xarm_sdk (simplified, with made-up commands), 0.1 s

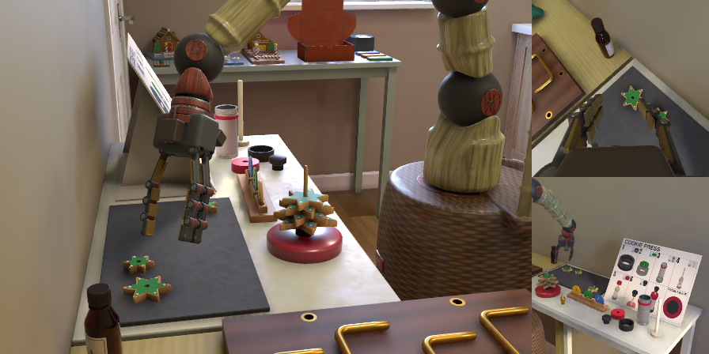R 639 334 116, 19 45 -87, 82 -56 -11, 72. Camera 563 1211 512, -8 -94 -34, -100 8 0
arm.set_servo_cartesian([639.5, 333.8, 116.3, -172.9, -28.2, 52.2])
arm.set_gripper_position(461)

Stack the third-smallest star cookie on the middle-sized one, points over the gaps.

arm.set_servo_cartesian([672.9, 342.5, 84.8, -173.3, -28.8, 52.0])
